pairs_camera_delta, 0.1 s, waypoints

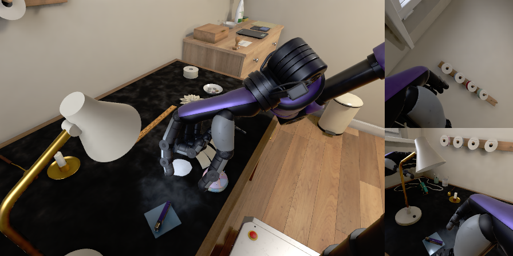R -13 112 495, -26 94 22, -92 -31 25, 39, tips 26 37 218, 27 127 219, 11 77 127, -18 70 115, -38 69 102. L -422 118 271, 9 -55 83, 88 44 19, 168, tips 26 18 216, 37 -182 218, 7 -183 219, -22 -184 213, -49 -181 180. Camera 542, 5 -77 -64

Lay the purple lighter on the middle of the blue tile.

R: position x=+8 y=-8 z=-2 rotation rx=+0.2 ry=+0.4 rz=-0.9 grip=-1 thumb thumb_x=+0 thumb_y=+0 thumb_z=+0 index index_x=-1 index_y=-1 index_z=+0 middle middle_x=+0 middle_y=-1 middle_z=+3 ring ring_x=+0 ring_y=+0 ring_z=+0 little little_x=+1 little_y=+0 little_z=+2 | L: position x=+0 y=+0 z=+0 rotation rx=-0.1 ry=+0.0 rz=+0.0
